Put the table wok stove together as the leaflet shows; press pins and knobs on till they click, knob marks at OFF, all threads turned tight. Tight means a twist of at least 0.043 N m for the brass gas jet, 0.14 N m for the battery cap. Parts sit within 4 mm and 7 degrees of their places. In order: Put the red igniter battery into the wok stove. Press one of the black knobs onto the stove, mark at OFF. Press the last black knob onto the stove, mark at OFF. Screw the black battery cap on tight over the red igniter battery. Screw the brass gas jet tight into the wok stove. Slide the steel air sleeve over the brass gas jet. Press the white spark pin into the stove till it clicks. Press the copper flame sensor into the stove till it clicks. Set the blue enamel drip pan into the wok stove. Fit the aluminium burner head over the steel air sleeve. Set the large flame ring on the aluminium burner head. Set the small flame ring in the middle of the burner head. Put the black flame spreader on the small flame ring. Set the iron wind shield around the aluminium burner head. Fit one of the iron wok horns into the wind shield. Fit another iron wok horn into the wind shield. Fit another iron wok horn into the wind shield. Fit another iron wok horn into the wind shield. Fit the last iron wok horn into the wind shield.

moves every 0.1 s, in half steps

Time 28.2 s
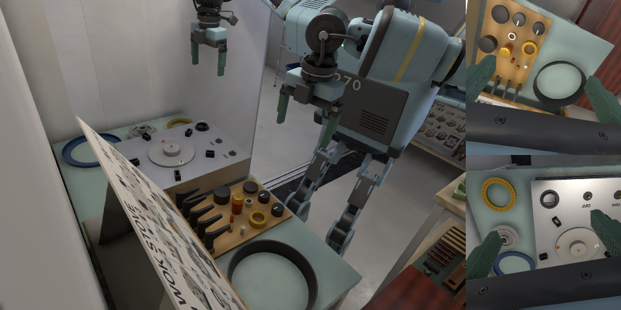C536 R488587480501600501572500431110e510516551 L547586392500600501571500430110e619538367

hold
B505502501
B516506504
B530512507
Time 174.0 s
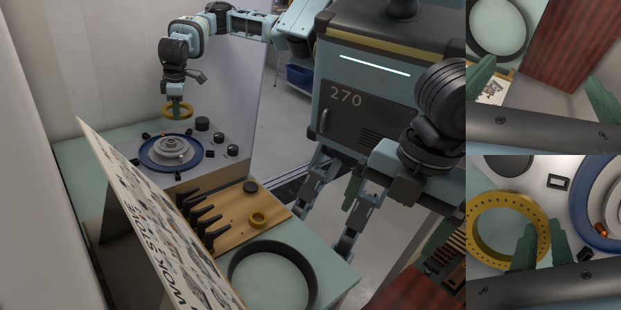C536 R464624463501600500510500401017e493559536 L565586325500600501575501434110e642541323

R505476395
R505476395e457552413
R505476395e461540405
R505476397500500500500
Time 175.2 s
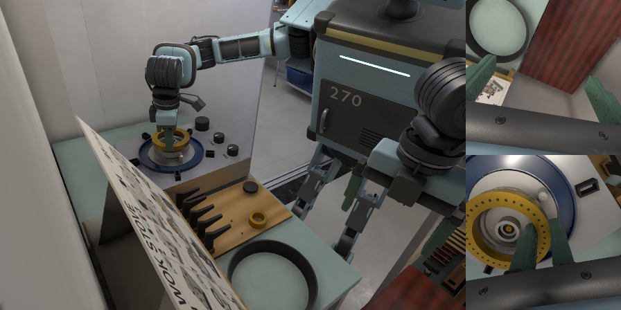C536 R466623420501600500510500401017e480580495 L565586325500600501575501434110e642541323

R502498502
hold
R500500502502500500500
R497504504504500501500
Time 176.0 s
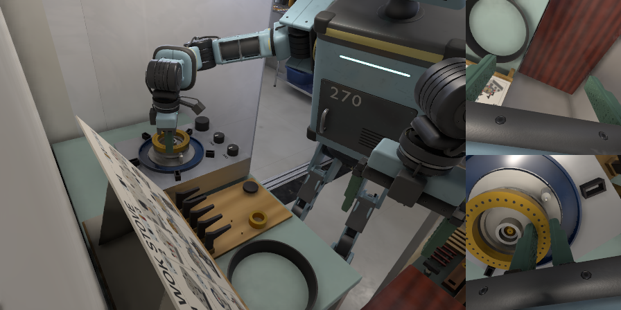C536 R466626421501600501510501401017e480580495 L565586325500600501575501434110e642541323

R500508500
R500508500
R502510500
R502510500
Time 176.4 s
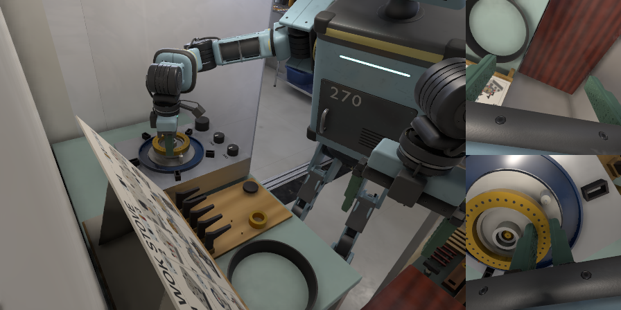C536 R466628421500600501510501401017e480581495 L565586325500600501575501434110e642541323

R500506502
R500498500
hold
hold
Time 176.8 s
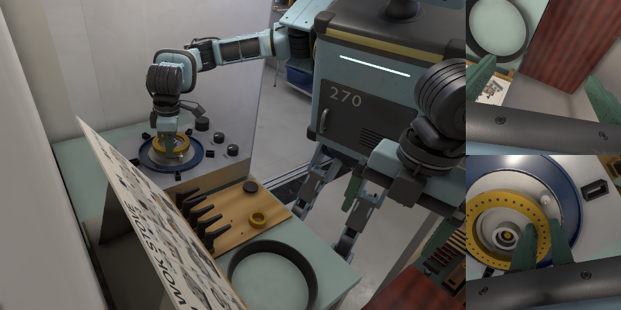C536 R466628421501600501510501401017e480581495 L565586325500600501575501434110e642541323

hold
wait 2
R500498500502500500510
R500500502500500498507
hold
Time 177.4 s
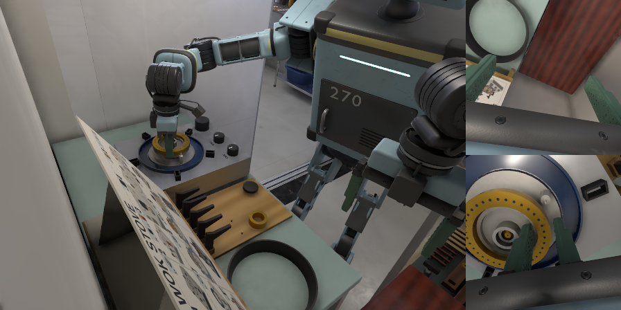C536 R466628421501600501510501401026e480581495 L565586325500600501575501434110e642541323

hold
hold
R500492500
R500482500
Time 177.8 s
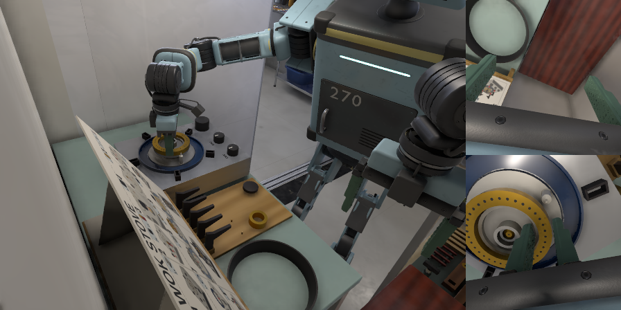C536 R466627421501600502510501401024e480581495 L565586325500600501575501434110e642541323

R516470491
R541464477
R571482458
R598514443
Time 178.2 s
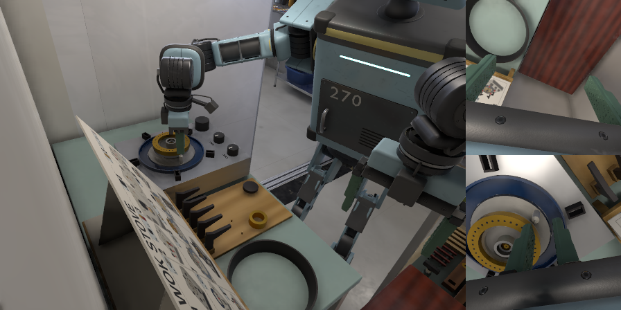C536 R477622414501600501510501401024e480581491 L565586325500600501575501434110e642541323

R611538437
R614542436e515536432
R613544438
R613544438
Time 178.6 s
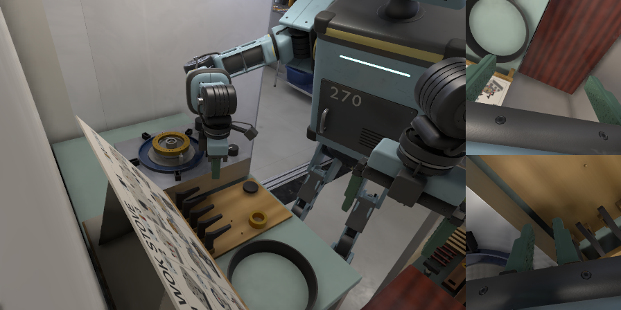C536 R502632401501600502510502401024e483589476 L565586325500600501575501434110e642541323

R614544436
R612542436498500500500
R602542444
R584540453e540524440
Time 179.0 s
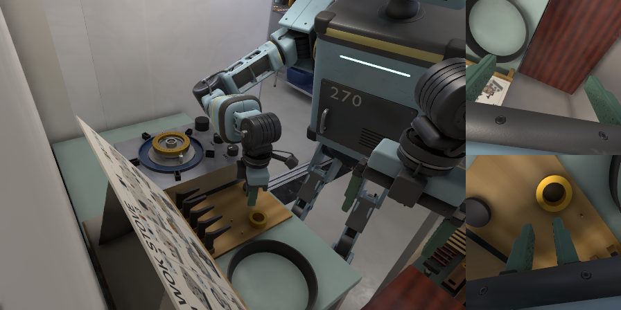C536 R526641388501600501510501401024e493598458 L565586325500600501575501434110e642541323

R555536470
R523536488
R502528498
hold
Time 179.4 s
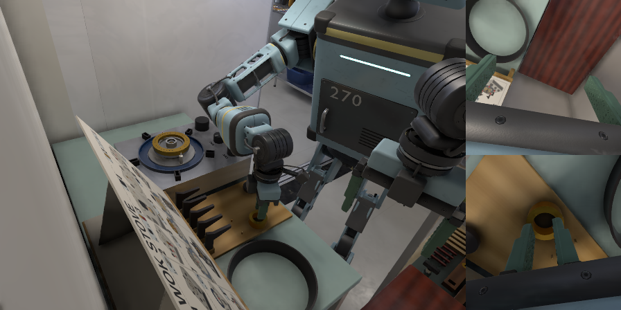C536 R531647385501600501510501401024e497602453 L565586325500600501575501434110e642541323

hold
R500500500
R500500500500500502538
R500502500
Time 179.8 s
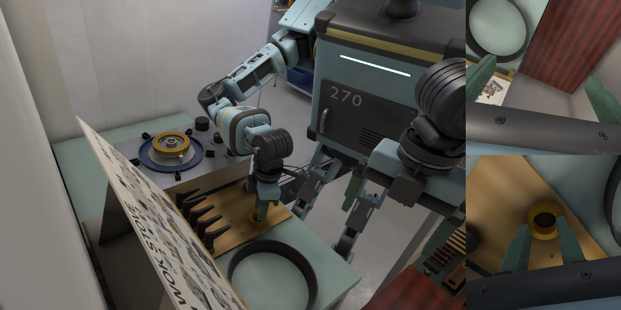C536 R531648385501600501510501401039e497602454 L565586325500600501575501434110e642541323

R500504500
R498506500
R498506498
R498508498
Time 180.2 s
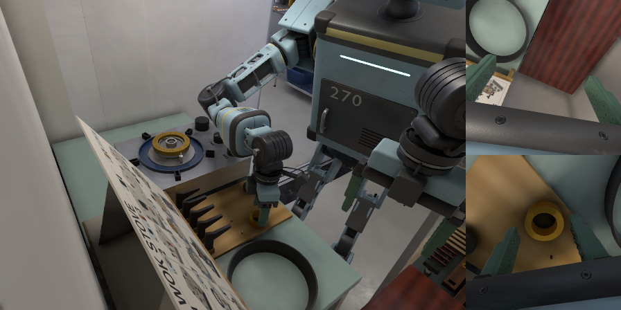C536 R530649385501600501510501401062e497602454 L565586325500600501575501434110e642541323

R498508500
R498514500
R498526500
R500524500
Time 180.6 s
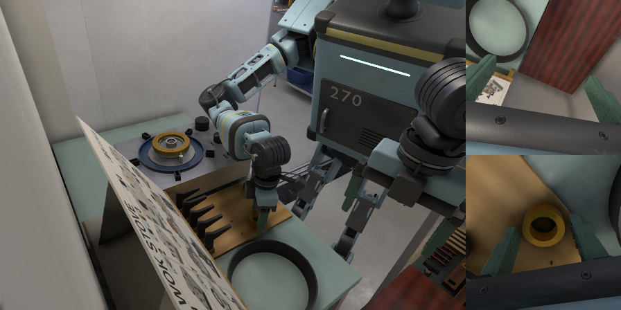C536 R530652385501600501510501401062e498603454 L565586325500600501575501434110e642541323

hold
R500502500
hold
R500500500500500502460
R500500500500500502460
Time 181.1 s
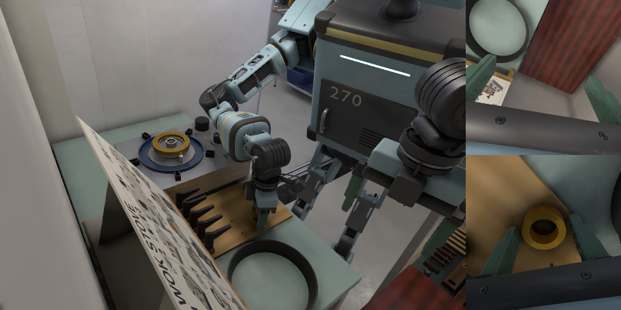C536 R530654385500600501510501401062e498604454 L565586325500600501575501434110e642541323

R500500500500498500460
R500500500500498500460
R500500500500500500490
R500482500500500500490
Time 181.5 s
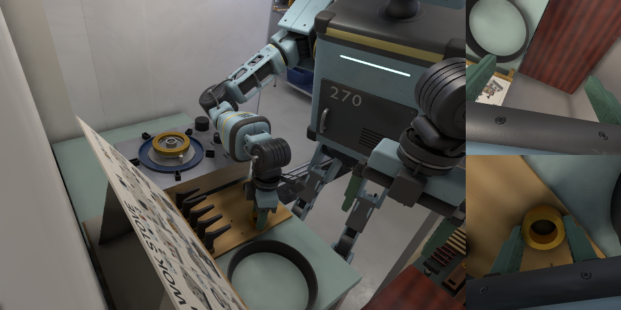C536 R530653385500600501511501401047e498604454 L565586325500600501575501434110e642541323

R498456502500500500490
R477434516
R448428539e454458538
R425436555e440438562
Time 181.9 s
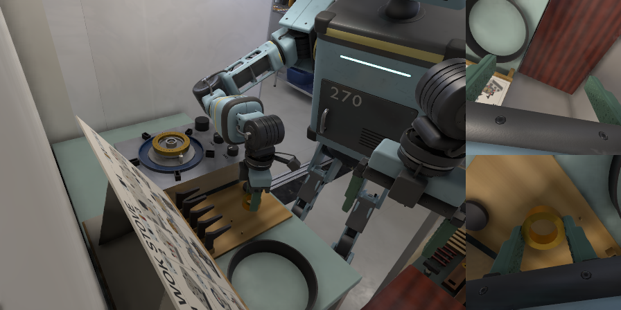C536 R525641389500600500511500401047e492598458 L565586325500600501575501434110e642541323

R413446565e445440577
R408452568e457452586
R408458568e467462587
R406456568e474462587
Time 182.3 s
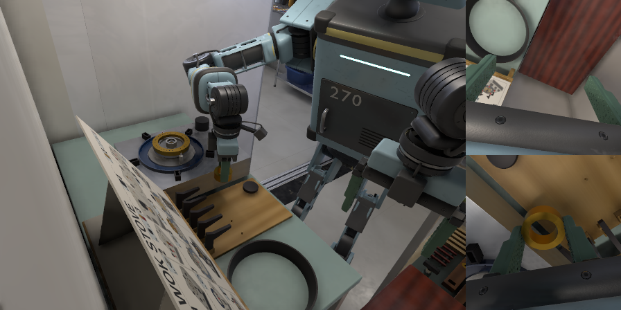C536 R502629405500600500511500401047e482587476 L565586325500600501575501434110e642541323

R408456568e480460584
R408456568
R406456568500502500500
R406458568
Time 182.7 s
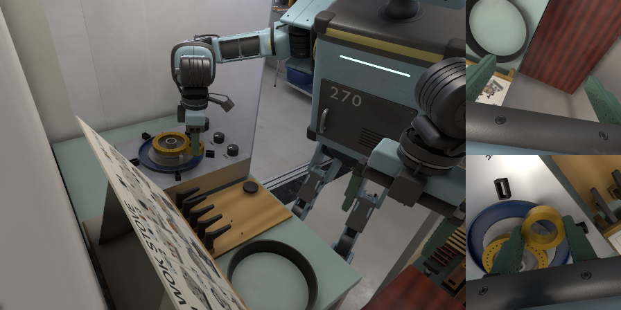C536 R481620420500600500511500401047e479579494 L565586325500600501575501434110e642541323

R408460568
R420476558
R439500543
R465520526
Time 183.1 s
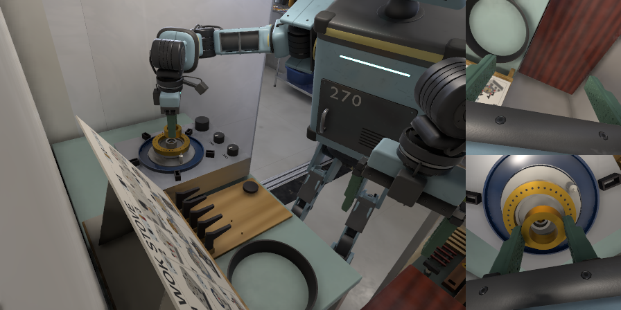C536 R466617431500600500510500401047e480574505 L565586325500600501575501434110e642541323

R486530512
R498526502
hold
hold
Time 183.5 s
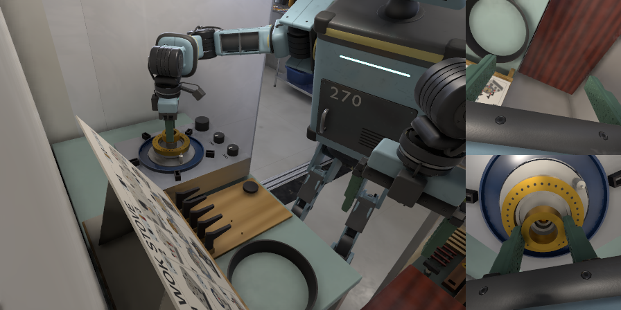C536 R465621432500600500510500401047e481575507 L565586325500600501575501434110e642541323

hold
R500502500
R500504500
R500508502500500498500
R500510500
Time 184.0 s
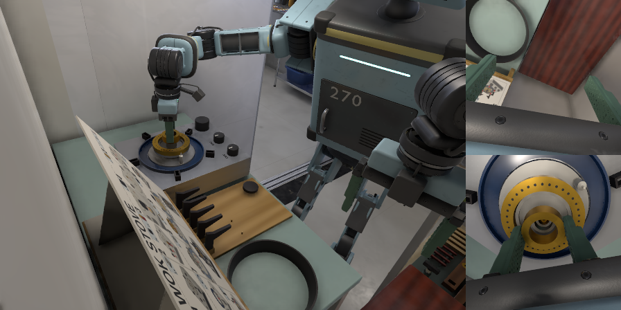C536 R465622432501600500510500401047e481575507 L565586325500600501575501434110e642541323

R500510500
R500510500
R500510500
R500512500
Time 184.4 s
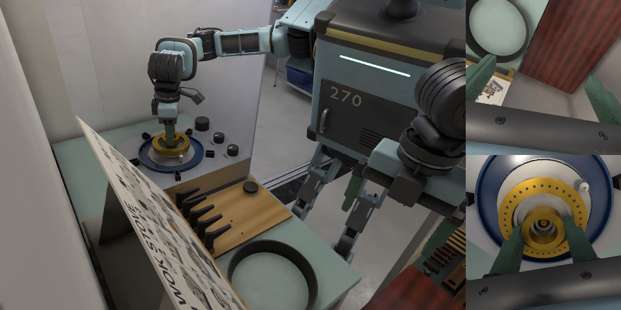C536 R465625432501600501510500401047e481576507 L565586325500600501575501434110e642541323

R500512500
R500510500
R500508500
R500510500
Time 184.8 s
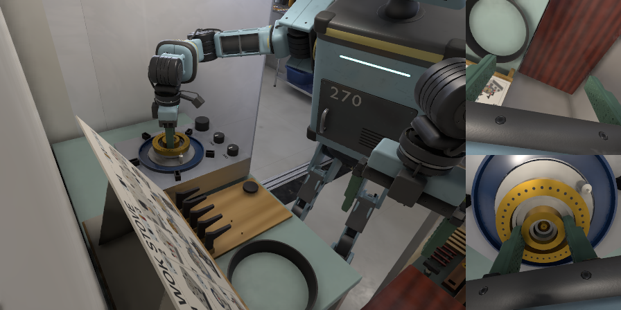C536 R465627432501600500510500401047e481576507 L565586325500600501575501434110e642541323

R500508500
hold
hold
R500500500
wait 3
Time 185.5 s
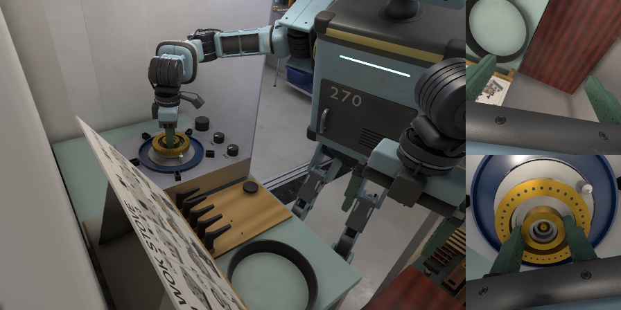C536 R465628432501600500510500401047e481577507 L565586325500600501575501434110e642541323

R500500500500500500510
R500500500500500500504
hold
hold
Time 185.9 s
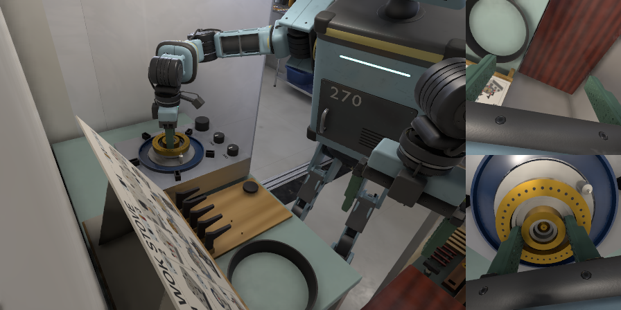C536 R465628432501600500510500401051e481577507 L565586325500600501575501434110e642541323

R500496500
R500488500
R511476498
R534462492
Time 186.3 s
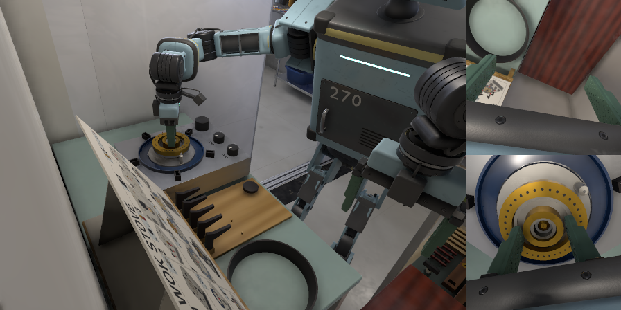C536 R467624432501600500510500401051e481576507 L565586325500600501575501434110e642541323

R562464483
R597488473
R620512468
R626522467
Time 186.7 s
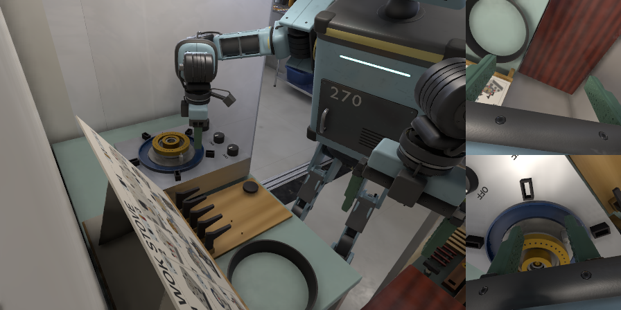C536 R489622426500600500510500401051e480578503 L565586325500600501575501434110e642541323

R626524467e500532445
R626526467e502534433
R624532466
R618546469
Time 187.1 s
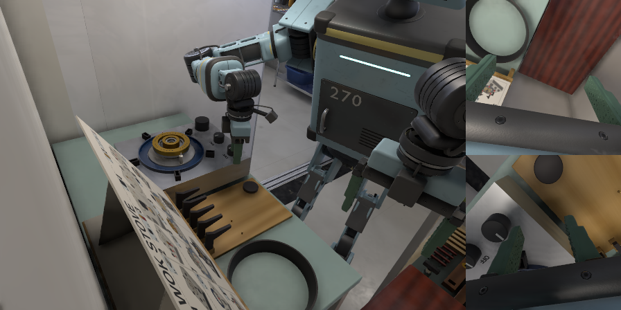C536 R516629419500600500510500401051e481586489 L565586325500600501575501434110e642541323

R596560475
R556572484
R522574494
R504558501
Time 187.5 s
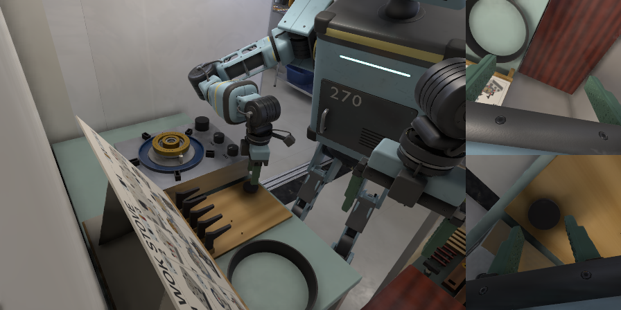C536 R527642416501600501510501401051e486597481 L565586325500600501575501434110e642541323

R500536500
R500518500
hold
hold
hold
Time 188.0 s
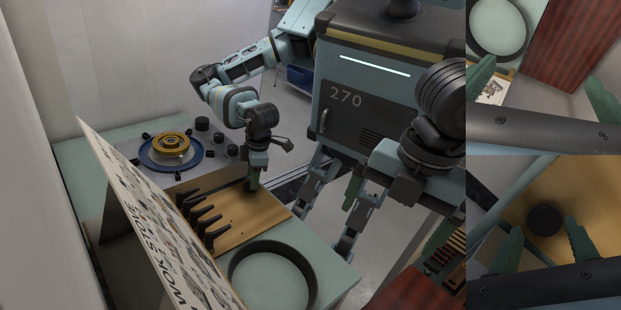C536 R527647416501600500510500401051e487599482 L565586325500600501575501434110e642541323

R498508500500500500509
R496518497
R498530498
R500532500
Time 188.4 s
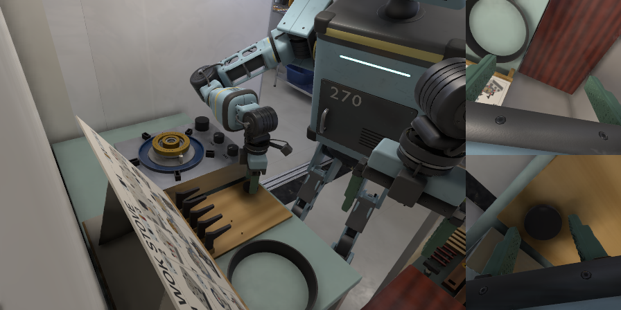C536 R526651416501600500510500401060e488600483 L565586325500600501575501434110e642541323

R500522502
hold
hold
hold
R500500500502500502460
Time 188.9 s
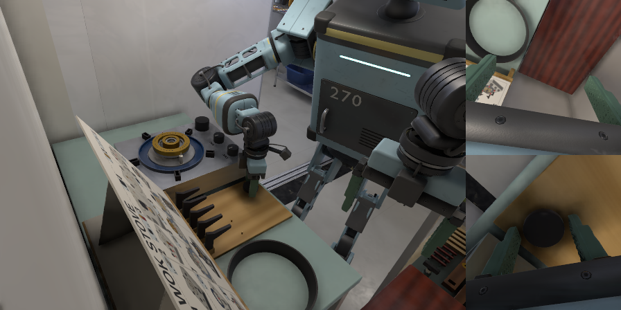C536 R526654416501600500510500401060e488601483 L565586325500600501575501434110e642541323

R500500500502500502460e497494495
R500500498500500500460
R500500500500500500490
R500484500500500500490
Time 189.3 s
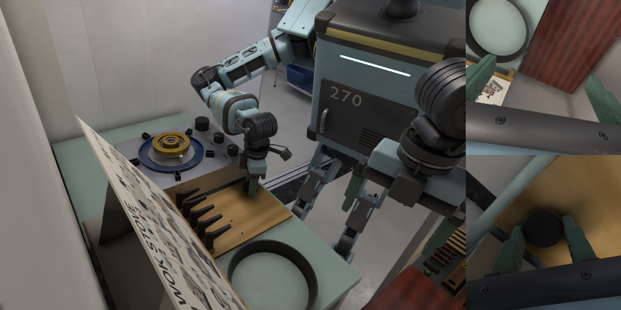C536 R526654416500600501510501401046e488601482 L565586325500600501575501434110e642541323

R500456500500500500490
R492428500
R478406506
R451406513
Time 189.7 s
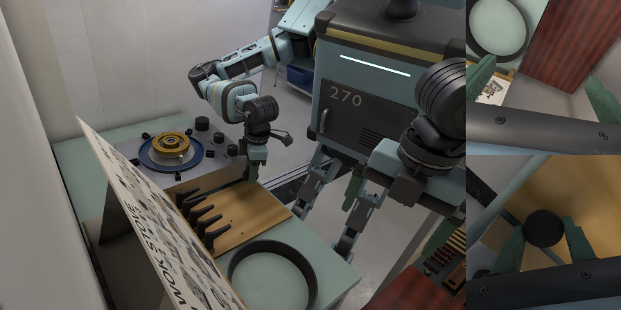C536 R524639417500600501510501401046e485595482 L565586325500600501575501434110e642541323

R419424521500500498500
R397446528
R389460530e485446568
R386466532
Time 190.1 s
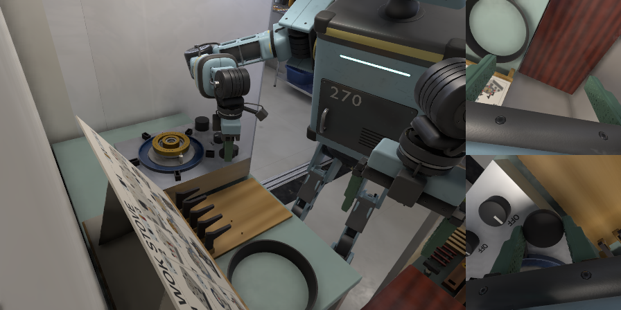C536 R504626422501600501511501401046e481584494 L565586325500600501575501434110e642541323

R385468529
R385468529
R385468529
R395474529
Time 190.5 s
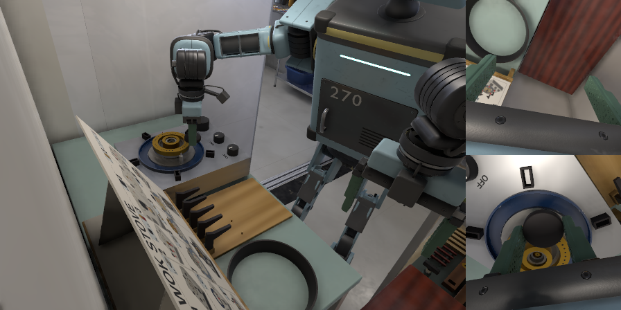C536 R478619428501600501511501401046e480576504 L565586325500600501575501434110e642541323

R414482525
R442498516
R475518505
R496526501
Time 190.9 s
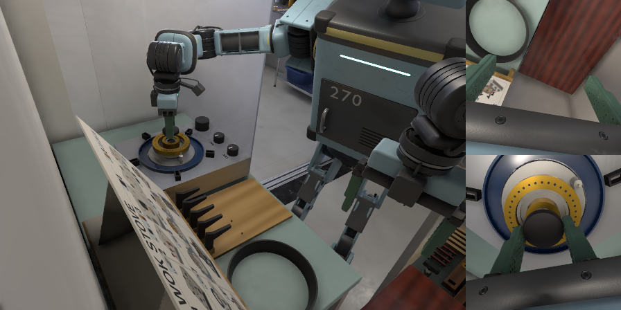C536 R465619432501600501511501401046e480575506 L565586325500600501575501434110e642541323

hold
hold
hold
R500502500
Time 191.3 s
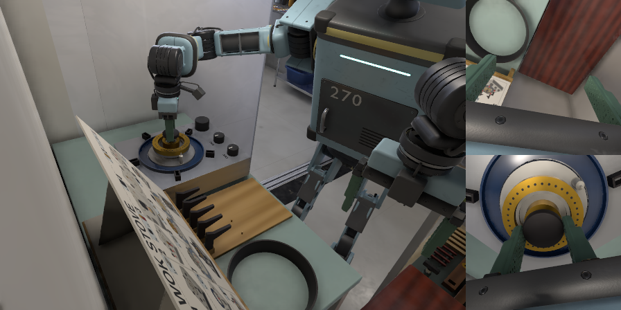C536 R465621432501600501511501401046e481575506 L565586325500600501575501434110e642541323

R500506502498500500500
R500510502
R500510502
R500510500
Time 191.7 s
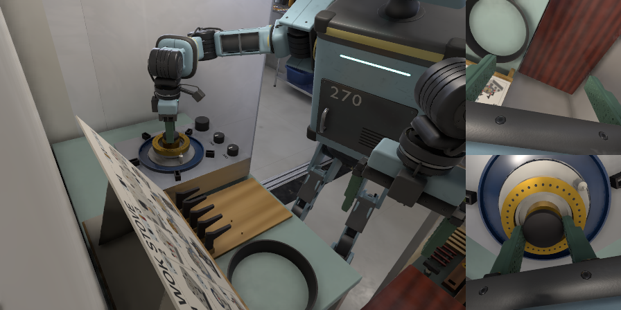C536 R465623432501600500511500401046e481576507 L565586325500600501575501434110e642541323

R500512500
R500512500
R500510500
R500508500
